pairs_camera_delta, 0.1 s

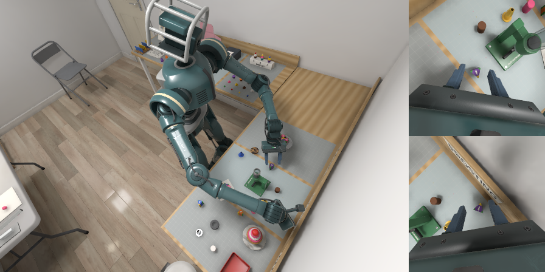R 362 350 858, 57 36 74, 35 71 -61, 52. L 358 137 1028, 13 88 46, -99 7 14, 52. Base. Camera 1024, -15 -59 -79

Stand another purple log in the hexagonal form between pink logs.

R: position x=+0 y=+0 z=+0 rotation rx=-0.2 ry=+0.0 rz=+0.2 | L: position x=+0 y=+0 z=+0
